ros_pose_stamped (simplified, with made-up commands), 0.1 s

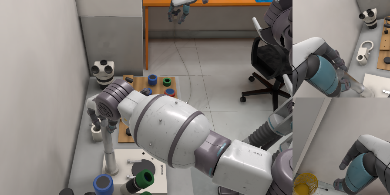R 442 -599 1056, 18 -3 -98, 97 -17 18, 15, tips 22 33 154, 23 83 155, 9 55 93. L 753 246 1149, 1 0 -100, -66 75 0, 21, tips 28 -36 153, 34 -78 155, 8 -76 154. Base. Camera 618 868 1893, 0 -71 -70, -100 1 0
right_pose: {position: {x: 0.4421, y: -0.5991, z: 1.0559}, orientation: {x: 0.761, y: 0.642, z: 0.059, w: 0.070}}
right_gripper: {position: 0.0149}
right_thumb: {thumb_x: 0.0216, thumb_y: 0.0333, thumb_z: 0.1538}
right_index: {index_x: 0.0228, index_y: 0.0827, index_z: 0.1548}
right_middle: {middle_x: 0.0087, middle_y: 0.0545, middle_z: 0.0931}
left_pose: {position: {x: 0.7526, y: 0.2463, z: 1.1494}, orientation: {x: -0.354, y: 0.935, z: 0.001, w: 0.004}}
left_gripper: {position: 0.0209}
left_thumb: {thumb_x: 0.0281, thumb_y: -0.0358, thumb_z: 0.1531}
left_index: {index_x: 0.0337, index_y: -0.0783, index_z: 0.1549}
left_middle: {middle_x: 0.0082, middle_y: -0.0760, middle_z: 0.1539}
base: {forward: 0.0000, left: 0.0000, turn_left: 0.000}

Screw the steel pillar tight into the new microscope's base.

right_pose: {position: {x: 0.4415, y: -0.6001, z: 1.0530}, orientation: {x: 0.761, y: 0.642, z: 0.058, w: 0.069}}
right_gripper: {position: 0.0150}
right_thumb: {thumb_x: 0.0215, thumb_y: 0.0333, thumb_z: 0.1538}
right_index: {index_x: 0.0226, index_y: 0.0831, index_z: 0.1546}
right_middle: {middle_x: 0.0087, middle_y: 0.0546, middle_z: 0.0932}
left_pose: {position: {x: 0.7515, y: 0.2432, z: 1.1494}, orientation: {x: -0.246, y: 0.969, z: -0.002, w: -0.002}}
left_gripper: {position: 0.0054}
left_thumb: {thumb_x: 0.0201, thumb_y: -0.0608, thumb_z: 0.1441}
left_index: {index_x: 0.0317, index_y: -0.0633, index_z: 0.1499}
left_middle: {middle_x: 0.0082, middle_y: -0.0680, middle_z: 0.1499}
base: {forward: 0.0000, left: 0.0001, turn_left: 0.000}
